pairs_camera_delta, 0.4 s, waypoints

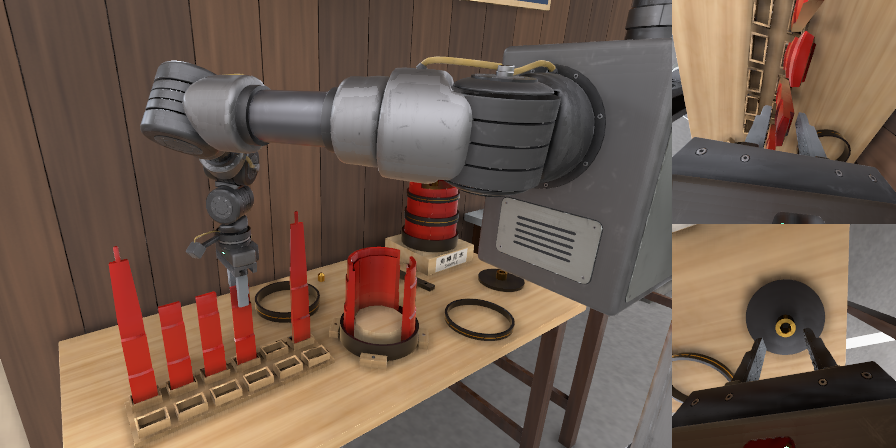R 523 113 1296, 0 94 34, 84 -19 51, 54. L -205 152 881, 0 94 34, -55 -29 79, 35. Base. Camera 631, 0 -94 -35

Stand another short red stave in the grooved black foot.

R: position x=+0 y=+0 z=+0 | L: position x=+0 y=+0 z=+0 grip=-12
